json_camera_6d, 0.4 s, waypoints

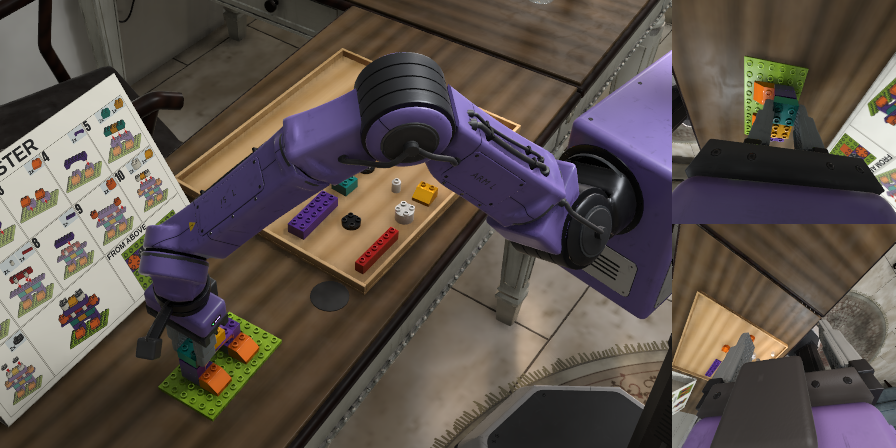R 304 -549 1628, 0 70 71, 98 -15 15, 94. L -192 165 1244, -2 62 79, -84 -43 32, 30. Camera 1069, 0 -70 -71
{"right": {"position": [0.304, -0.549, 1.628], "rotation": [-0.207, -0.694, 0.690, 0.978, -0.147, 0.146], "gripper": 0.094}, "left": {"position": [-0.192, 0.165, 1.244], "rotation": [-0.537, 0.655, -0.532, -0.843, -0.434, 0.317], "gripper": 0.030}}

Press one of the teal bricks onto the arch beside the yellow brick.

{"right": {"position": [0.304, -0.549, 1.628], "rotation": [-0.208, -0.693, 0.691, 0.978, -0.148, 0.146], "gripper": 0.094}, "left": {"position": [-0.192, 0.167, 1.253], "rotation": [-0.534, 0.605, -0.590, -0.845, -0.385, 0.370], "gripper": 0.001}}
